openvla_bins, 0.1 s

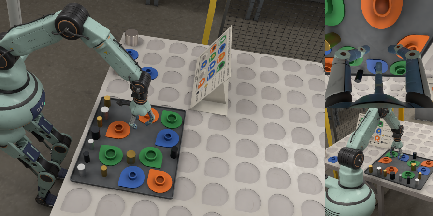R -103 65 1554, -7 67 74, 58 -58 57, 49, tips 0 -32 146, 28 16 147, -28 17 146. Base. Camera 1292, 7 -67 -74

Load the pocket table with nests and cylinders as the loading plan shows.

126 143 112 129 124 125 87 128 128 128 128 128 128 128 128 128 128 128 128
